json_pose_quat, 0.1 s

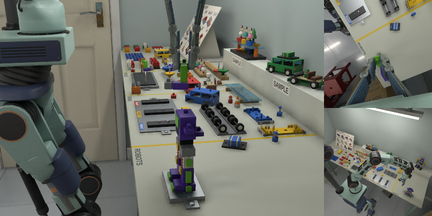R 367 -444 222, -1 1 -100, 97 -22 -1, 15. Base. Camera 229 -1120 349, 13 94 -32, 99 -14 -1
{"arm": {"position": [0.367, -0.444, 0.222], "rotation": [0.005, -0.782, -0.623, 0.000], "gripper": 0.015}, "base": [0.000, 0.000, 0.000]}

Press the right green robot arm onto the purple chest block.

{"arm": {"position": [0.358, -0.506, 0.230], "rotation": [-0.002, -0.742, -0.670, 0.001], "gripper": 0.007}}
